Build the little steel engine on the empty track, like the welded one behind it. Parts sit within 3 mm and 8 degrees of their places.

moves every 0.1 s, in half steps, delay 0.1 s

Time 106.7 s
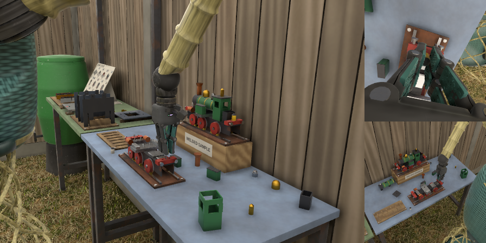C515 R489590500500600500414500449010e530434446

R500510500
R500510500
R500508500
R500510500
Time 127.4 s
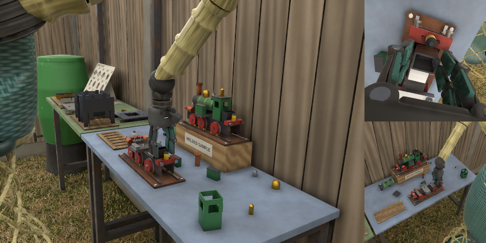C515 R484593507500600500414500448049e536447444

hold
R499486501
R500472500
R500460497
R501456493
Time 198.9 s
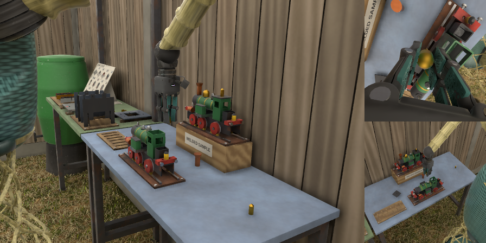C515 R485570531501600500430500428024e529435451

R414502536e465500572
R434514527e472508560
R462522516e483512540
R484524504e495516523
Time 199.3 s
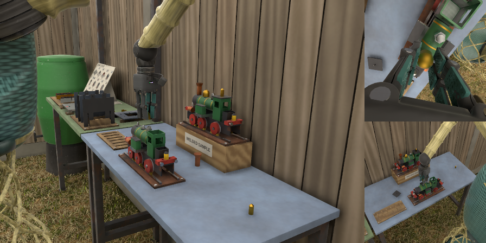C515 R466571539501600500430500428024e520435468

R497514500e500510508
Re501506501
hold
hold
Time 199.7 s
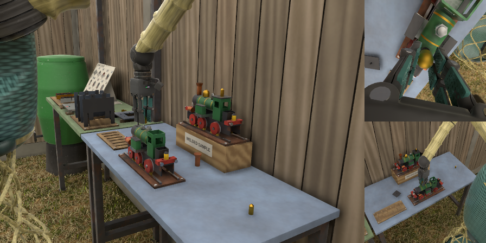C515 R465573540500600500430500428024e521436469

hold
hold
R501500499
R501500499
hold
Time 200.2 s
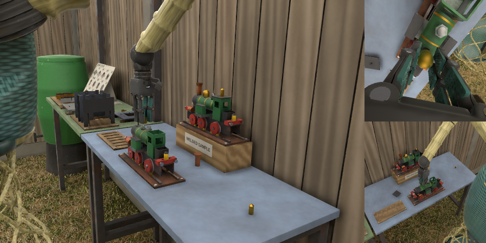C515 R465574540500600500430500428024e521436469

hold
R500502500
R500504500
R500508500
R500510500
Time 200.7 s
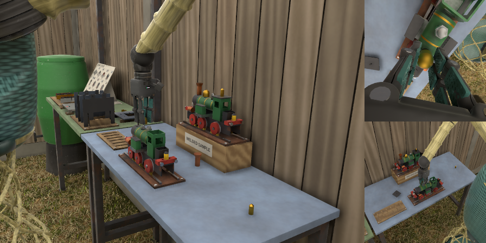C515 R466575540500600500430500428024e521437469

R500510500
R500508500
R497508500
R497512500
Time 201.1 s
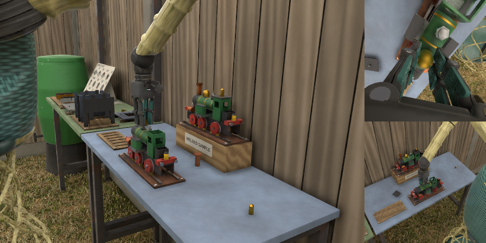C515 R466576540500600500430501428024e521438470

R497516500
R499500501
hold
hold
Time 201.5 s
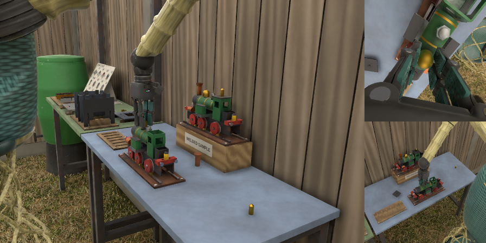C515 R466576540500600500430500428024e520437470

hold
hold
R500500500
R499498499
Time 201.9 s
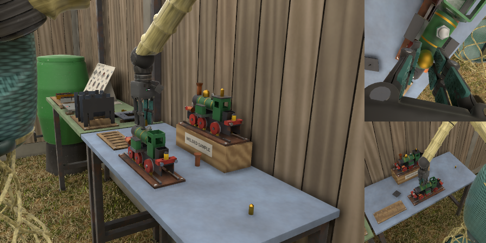C515 R466576540500600500430500428024e520437470

R499494499
hold
R500496500
R500500500
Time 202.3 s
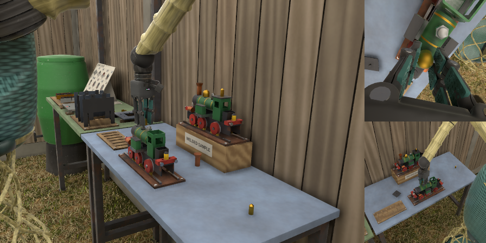C515 R466575540500600500430500428024e520437470

R500504500
R500506500
R499508501
R500508500
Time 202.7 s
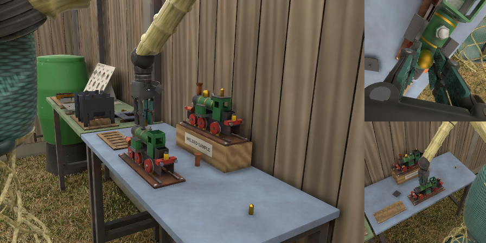C515 R465576540500600500430500428024e520437470

R500510500
R500508500
R500506500
R500504500
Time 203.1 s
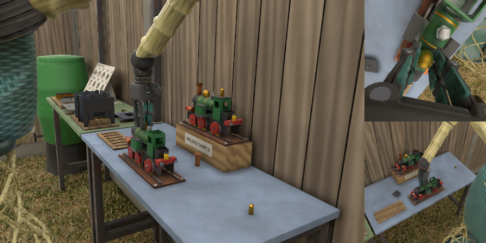C515 R465578540500600500430500428024e520438471

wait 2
R500500500
hold
R500500500500500500513
hold
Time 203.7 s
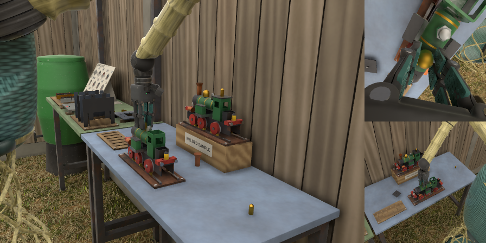C515 R465579540500600500430500428027e520439472

hold
hold
hold
hold
R500488500500500500503e506498491
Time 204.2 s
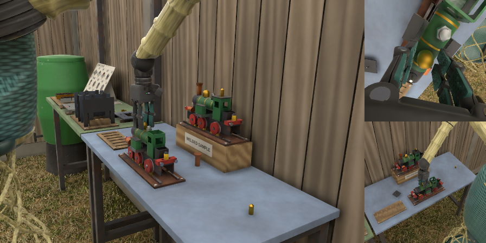C515 R466579540500600500430500428037e520439472

R500474500e504488484
R506460500e503478477
R516456498e507478470
R545466497499504501500e518486456
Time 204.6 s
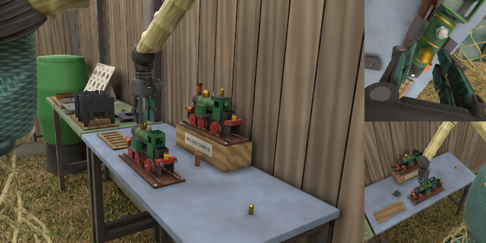C515 R467571539500600500430500428040e521435467

R575480495499506501500e526498447
R598490495500508500500e532504439
R606494495500512500500e531508440
R609502495499514499500e531518446
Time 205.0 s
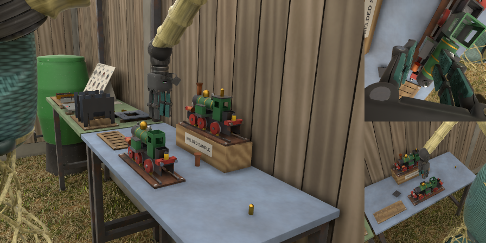C515 R487568538499600500426500433040e528435454

R606512495499514499500e528522454
R602534496501514499500e525532466
R593554496501514499500e521540481
R574574496499514499500e517550503
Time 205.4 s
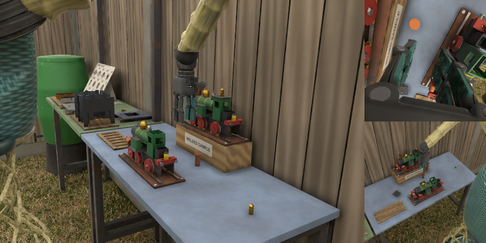C515 R509575537499600500419500441040e533443447

R552590498499514499500e513556518
R530596501501512499500e507556527
R514588500501508499500e504552527
R504564499e502538521
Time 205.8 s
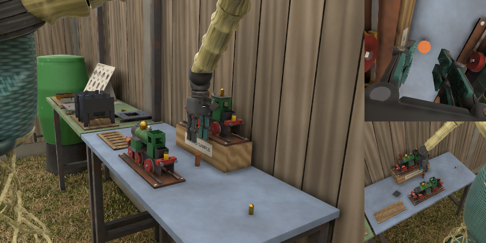C515 R517595537499600499414499449040e536455451

R501538501e500522514
R499516501
R496502501501500499500
hold
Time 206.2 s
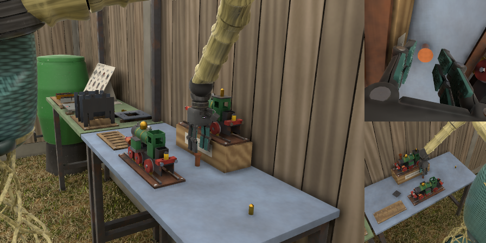C515 R518600537500600500414500449040e536458453

hold
R500500500
hold
R500504500
R499510501
R499522501
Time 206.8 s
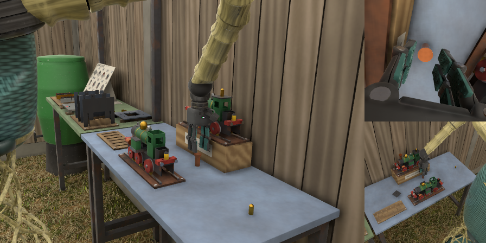C515 R517600537500600500414500449040e536459454

R499534501
R500534500
R500526500e500518508
R499514499e503514500
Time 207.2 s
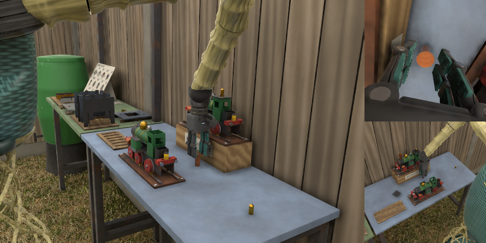C515 R517606537500600500414500449040e535462456

hold
hold
R499500501500500500476
hold
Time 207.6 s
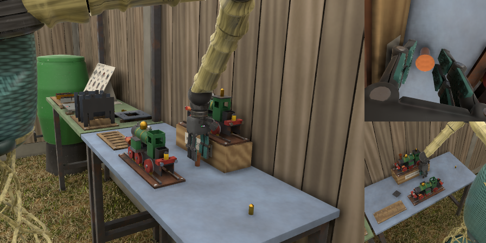C515 R517608537500600500414500449040e536464456

hold
hold
hold
hold
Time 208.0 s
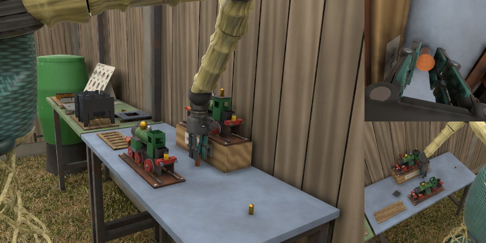C515 R517608537500600500414500449026e536464456

R500486500
R497472503
R486452514
R471436527e489464509
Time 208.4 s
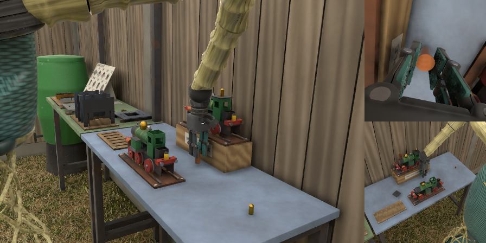C515 R516603538500600500414500449026e535460456

R457426544e483460517
R445426553e478462528
R434428547e473458533
R423434536e472456531
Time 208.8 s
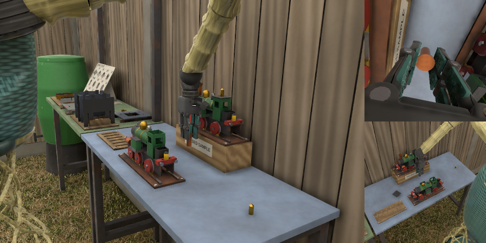C515 R505587548500600500414500449026e530451461

R414438525e471456530
R407444515e471456527
R405450505e469460529
R402454500e468460527
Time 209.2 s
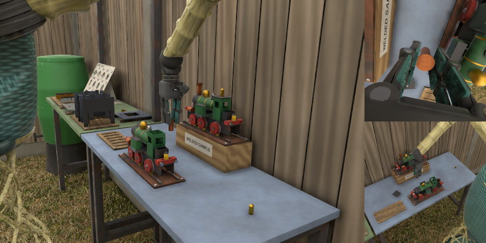C515 R486575552501600500414501449026e524441467

R401456498e466462529
R402460497e465464530
R412470495e468474530
R429480495
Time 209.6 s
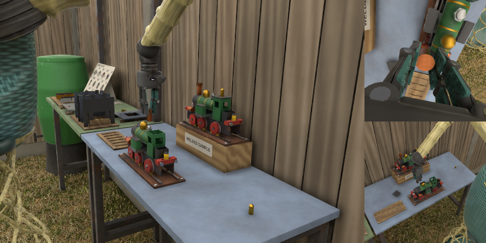C515 R467567551501600500414501449026e518434472

R456496496
R479508499
R493508501
R499502501
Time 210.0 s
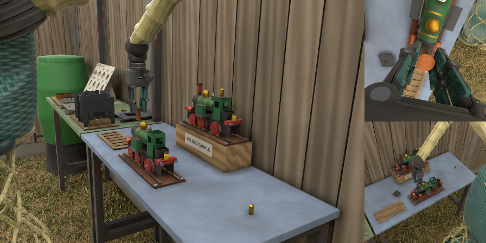C515 R459567551500600500414500449026e513432477

hold
hold
hold
R500500500
R500504500
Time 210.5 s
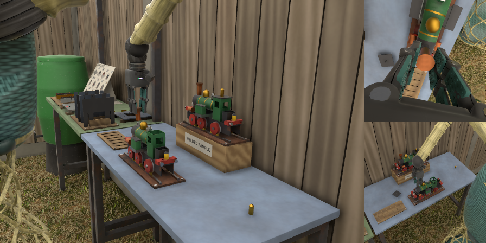C515 R459567551500600500414500449026e513432477

R497508500
R497508500
R500508500
R500508500
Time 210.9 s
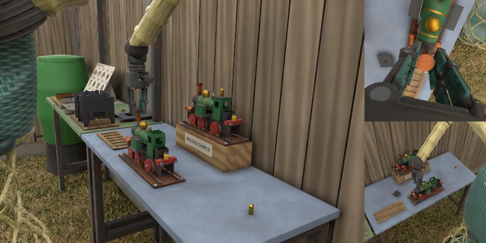C515 R459569551500600500414500449026e513433478

R500510500
R500510500
R500508500
R500508500e504510501
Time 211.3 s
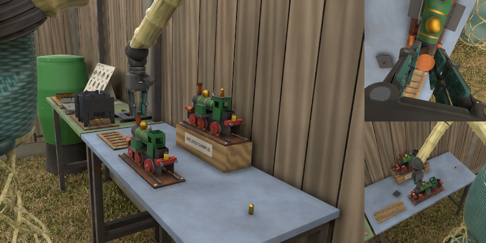C515 R459571551500600500414500449026e513434479

R500508500
hold
R499502499
hold
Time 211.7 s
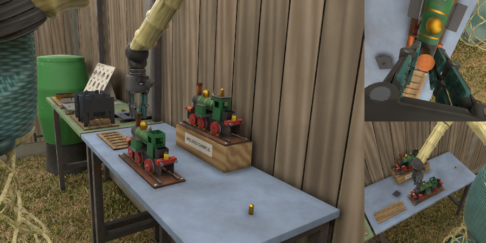C515 R459572551500600500414500449026e513435479

hold
R500498500
hold
hold
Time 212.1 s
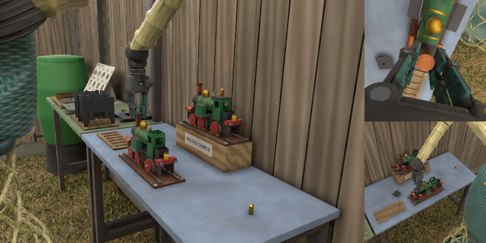C515 R459572551500600500414500449026e513435479

hold
R500500500500500500514
hold
hold
hold
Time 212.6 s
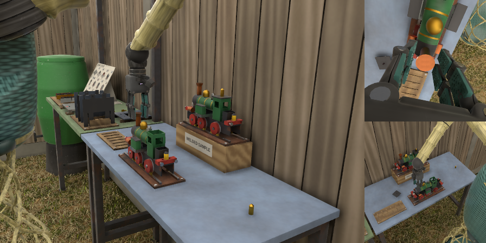C515 R459572551500600500414500449040e514435479

hold
hold
R499490499
R497478500
R500460508
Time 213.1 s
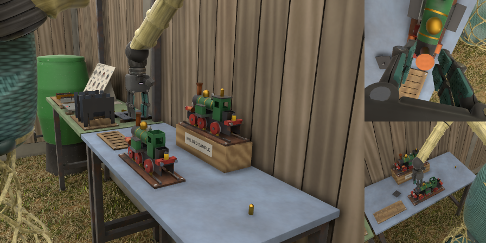C515 R459570551500600500414500449040e513434478

R503450520500498500505e500482486
R509458545500496500500e500500500
R513472572500494500513e495514520
R518488593500488500500e488530538
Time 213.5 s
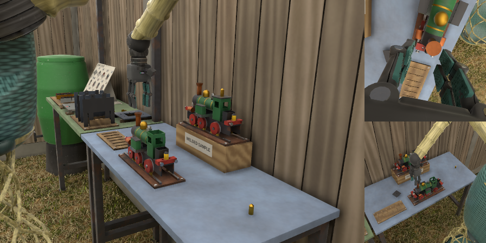C515 R461561560500600500415500447054e513433479

R519502603500486500509e485542547
R518516602500484500500e481552554
R519528597501484499510e479558555
R515552588501484499500e479566555
